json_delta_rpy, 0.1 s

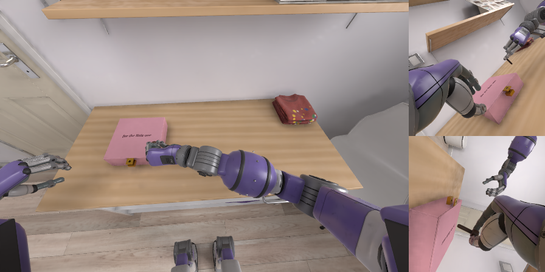R 422 149 895, 83 45 -34, -44 89 11, 5, tips 15 33 124, 16 59 125, 7 45 63, -10 44 55. L 334 411 908, 43 -37 -82, -62 54 -57, 30, tips 15 -24 124, 21 -70 125, 4 -69 125, -12 -70 122. Base. Head -5 55. Camera 156 -6 1309, 57 -5 -82, -9 -100 0

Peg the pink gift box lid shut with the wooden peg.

{"right": {"position": {"x": -2.5, "y": 13.9, "z": 0.3}, "rotation": {"roll": 0.2, "pitch": -1.4, "yaw": 1.1}, "grip": 0.00}}
